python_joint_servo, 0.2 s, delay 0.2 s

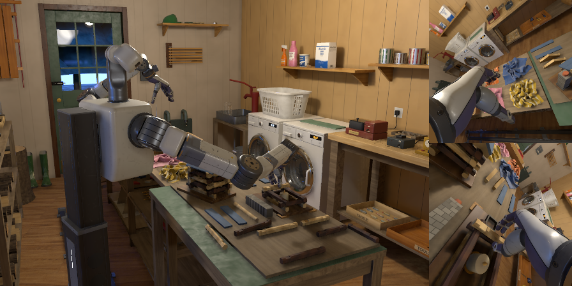R joints 58 32 -47 60 85 -66 -68, 696 -220 98, 22 -1 -98, 26 96 5, 29, tips 15 25 124, 24 69 126, 6 69 125, -10 40 64, -22 39 59. L joints 107 76 -68 110 -94 93 -147, 480 380 436, 0 0 -100, -100 0 0, 96, tips 15 12 123, 21 -106 124, 4 -106 125, -13 -107 122, -28 -104 102. Torso joints 753. Base. Camera -593 -1330 685, 62 75 -23, 77 -64 0
right.servo_j([1.012, 0.564, -0.828, 1.046, 1.489, -1.151, -1.187])
right.gripper.move(0.029)
right.move_thumb(0.015, 0.025, 0.124)
right.move_index(0.024, 0.069, 0.126)
right.move_middle(0.006, 0.069, 0.125)
right.move_ring(-0.010, 0.040, 0.064)
right.move_little(-0.022, 0.039, 0.059)
left.servo_j([1.860, 1.332, -1.192, 1.921, -1.638, 1.628, -2.569])
left.gripper.move(0.096)
left.move_thumb(0.015, 0.012, 0.123)
left.move_index(0.021, -0.106, 0.124)
left.move_middle(0.004, -0.106, 0.125)
left.move_ring(-0.013, -0.107, 0.122)
left.move_little(-0.028, -0.104, 0.102)
torso.move(0.753)
base.move(0.000, 0.000, 0.000)

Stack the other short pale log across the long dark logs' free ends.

right.servo_j([1.000, 0.692, -0.768, 1.089, 1.550, -1.246, -1.255])
right.move_ring(-0.010, 0.040, 0.066)
right.move_little(-0.021, 0.039, 0.059)
